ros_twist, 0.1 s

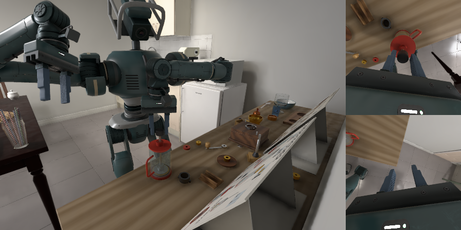R 367 -334 333, 44 -14 -89, 61 -68 41, 42. L 391 -65 181, -1 -1 -100, -41 -91 1, 37. Base. Camera 864 -291 446, -80 47 -37, 51 86 0

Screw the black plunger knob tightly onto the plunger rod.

right_twist: {linear: {x: 0.000, y: 0.000, z: 0.000}, angular: {x: 0.00, y: 0.00, z: 0.00}}
right_gripper: {position: 0.042}
left_twist: {linear: {x: 0.000, y: 0.000, z: 0.000}, angular: {x: 0.03, y: 0.04, z: 1.98}}
left_gripper: {position: 0.037}
cmd_vel: {linear: {x: 0.000, y: 0.000}, angular: {z: 0.00}}
